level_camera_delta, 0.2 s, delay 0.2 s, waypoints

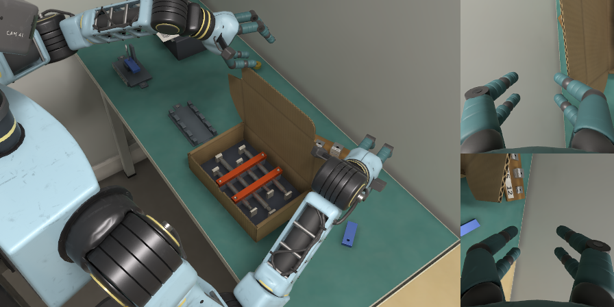R 278 759 575, 49 61 63, 37 -79 48, 54, tips 19 -35 131, 19 35 131, -19 35 131, -19 -35 131. L 53 653 816, 77 58 27, -55 81 -20, 49, tips 18 31 131, 19 -35 131, -19 -35 131, -19 35 131. Base. Camera 1777, 0 78 62, 100 1 0

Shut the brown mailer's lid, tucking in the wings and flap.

R501500500500499500501t500499500i500500500m500500500r500500500 L469529477501499501507t500508501i500500500m500500500r500500500 B500500500
